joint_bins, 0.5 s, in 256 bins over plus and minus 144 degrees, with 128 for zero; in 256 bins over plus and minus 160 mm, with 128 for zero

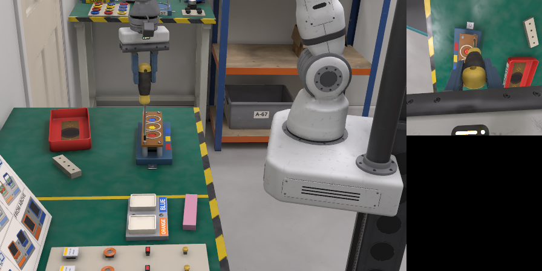R joints -10 11 117 0 52 72, 485 77 234, 0 0 -100, 88 47 0, 31. Torso joints 500. Base. Camera 135 1241 691, 15 -88 -45, -98 -19 4

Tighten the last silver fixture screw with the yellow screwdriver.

128 128 128 128 128 74 1 128 128 128 128
